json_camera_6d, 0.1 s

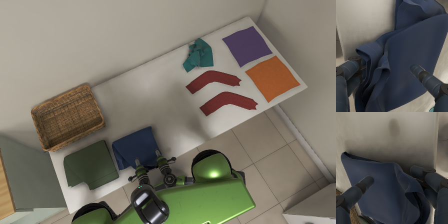R -58 278 1518, -21 -19 96, 35 90 26, 60, tips 0 -39 146, 12 38 147, -12 38 147. L -178 331 1502, -21 -19 96, -36 -90 -26, 60, tips 0 39 145, 12 -38 147, -12 -38 147. Base. Camera 1560, -3 -36 -93
{"right": {"position": [-0.058, 0.278, 1.518], "rotation": [0.911, -0.394, 0.123, 0.354, 0.899, 0.258], "gripper": 0.060, "thumb": [0.000, -0.039, 0.146], "index": [0.012, 0.038, 0.147], "middle": [-0.012, 0.038, 0.147]}, "left": {"position": [-0.178, 0.331, 1.502], "rotation": [-0.910, 0.396, -0.120, -0.357, -0.898, -0.256], "gripper": 0.060, "thumb": [0.000, 0.039, 0.145], "index": [0.012, -0.038, 0.147], "middle": [-0.012, -0.038, 0.147]}, "base": [0.000, 0.000, 0.000]}

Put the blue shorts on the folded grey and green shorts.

{"right": {"position": [-0.058, 0.279, 1.518], "rotation": [0.911, -0.395, 0.121, 0.354, 0.898, 0.261], "gripper": 0.060, "thumb": [0.000, -0.039, 0.146], "index": [0.012, 0.038, 0.147], "middle": [-0.012, 0.038, 0.147]}, "left": {"position": [-0.177, 0.331, 1.502], "rotation": [-0.910, 0.396, -0.120, -0.357, -0.899, -0.256], "gripper": 0.060, "thumb": [0.000, 0.039, 0.145], "index": [0.012, -0.038, 0.147], "middle": [-0.012, -0.037, 0.147]}, "base": [0.000, 0.000, 0.000]}
